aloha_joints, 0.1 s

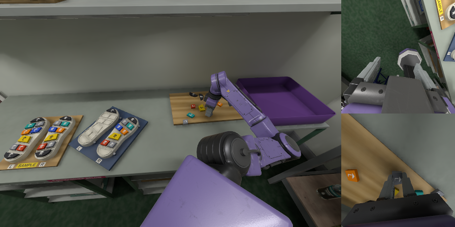R joints 123 140 74 121 19 138 106, 200 -584 884, 0 0 -100, -6 100 0, 23. L joints 152 52 44 92 -15 -120 69, 484 332 1131, 0 0 -100, 0 -100 0, 94. Torso joints 703. Base. Head -54 48. Camera 96 -64 1417, 39 -54 -75, -81 -59 0
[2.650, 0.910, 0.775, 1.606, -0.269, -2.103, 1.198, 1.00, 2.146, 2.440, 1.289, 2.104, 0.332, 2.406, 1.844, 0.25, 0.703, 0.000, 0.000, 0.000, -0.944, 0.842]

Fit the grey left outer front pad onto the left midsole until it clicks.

[2.649, 0.910, 0.775, 1.605, -0.269, -2.103, 1.197, 1.00, 2.084, 2.345, 1.383, 2.134, 0.394, 2.482, 1.751, 0.00, 0.703, 0.000, 0.000, 0.000, -0.943, 0.842]
